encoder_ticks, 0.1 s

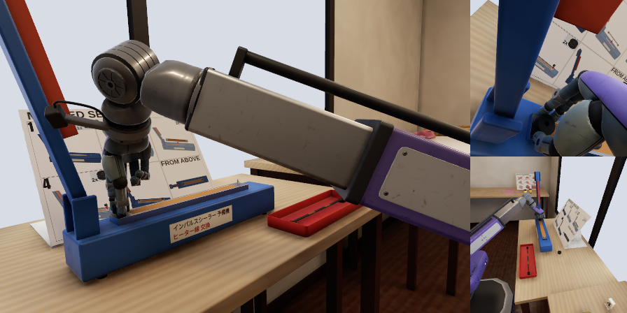R joints -43 112 178 -30 -91 52, 607 402 94, 0 0 -100, 96 -26 -1, 20, tips 15 30 122, 24 64 123, 6 65 122, -8 30 73, -16 31 63. Torso joints 346. Base. Camera 111 574 236, 75 -65 -13, -66 -75 -4
1560,3327,178,1702,1017,2639,20,15,30,122,24,64,123,6,65,122,-8,30,73,-16,31,63,346,0,0,2048

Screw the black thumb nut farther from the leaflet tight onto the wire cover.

1550,3322,191,1661,968,2716,20,15,29,121,25,64,123,7,66,122,-8,31,75,-16,31,66,346,0,0,2048
